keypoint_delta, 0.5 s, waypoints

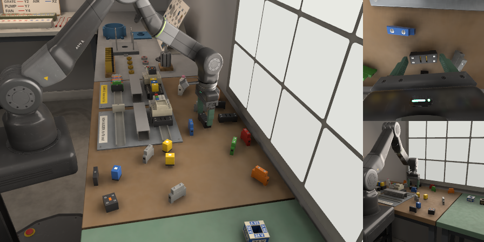R 108 610 997, 0 100 0, -32 0 95, 84. Base. Camera 1494, 2 54 84, 100 -3 0

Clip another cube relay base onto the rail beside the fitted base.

R500513501487499537512499462 B500500500
